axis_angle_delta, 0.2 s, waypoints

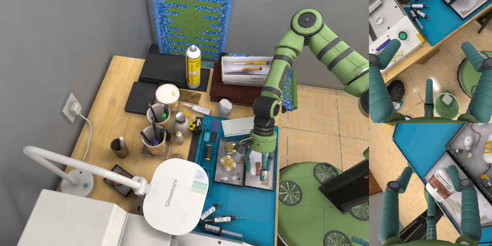R 369 -291 76, 39 52 -76, 46 -83 -33, 66. L 417 11 220, 28 -72 -63, -88 -45 13, 102. Camera 712 -207 949, -25 -39 -88, -81 59 -3

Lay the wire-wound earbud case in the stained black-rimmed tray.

right position: -3.7 -0.9 -1.7; rotation: 0.11 -0.08 0.99 11.2; gripper: 5.7
left position: 0.0 0.0 0.0; rotation: 0.59 -0.81 0.03 0.1
